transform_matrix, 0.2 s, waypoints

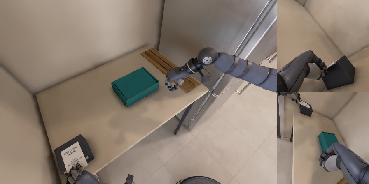R 633 -112 937, 0 0 -100, 65 76 0, 0, tips 15 41 124, 21 51 126, 4 49 125, -12 51 122, -27 53 110. L 589 424 880, 83 30 -47, -44 -16 -88, 1, tips 15 -37 125, 21 -53 126, 4 -53 126, -13 -52 122, -28 -53 110. Base. Camera 377 273 1474, 50 -34 -79, -58 -81 -2
right matrix: -0.757 0.653 -0.004 0.633 0.653 0.757 -0.001 -0.112 0.003 -0.003 -1.000 0.937; gripper: 0.000; thumb: 0.015 0.041 0.124; index: 0.021 0.051 0.126; middle: 0.004 0.049 0.125; ring: -0.012 0.051 0.122; little: -0.027 0.053 0.110
left matrix: 0.336 -0.441 0.833 0.589 -0.942 -0.160 0.295 0.424 0.003 -0.883 -0.469 0.880; gripper: 0.001; thumb: 0.015 -0.037 0.125; index: 0.021 -0.053 0.126; middle: 0.004 -0.053 0.126; ring: -0.013 -0.052 0.122; little: -0.028 -0.053 0.110
base: 0.000 0.000 0.000

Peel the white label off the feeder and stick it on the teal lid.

right matrix: -0.757 0.653 -0.005 0.633 0.653 0.757 -0.001 -0.111 0.003 -0.004 -1.000 0.937; thumb: 0.016 0.045 0.123; index: 0.021 0.048 0.124; middle: 0.004 0.048 0.124; little: -0.027 0.052 0.110
left matrix: 0.336 -0.443 0.832 0.589 -0.942 -0.160 0.295 0.424 0.003 -0.882 -0.471 0.879; gripper: 0.000; thumb: 0.016 -0.046 0.121; index: 0.021 -0.046 0.123; middle: 0.004 -0.052 0.124; ring: -0.013 -0.046 0.122; little: -0.028 -0.049 0.110
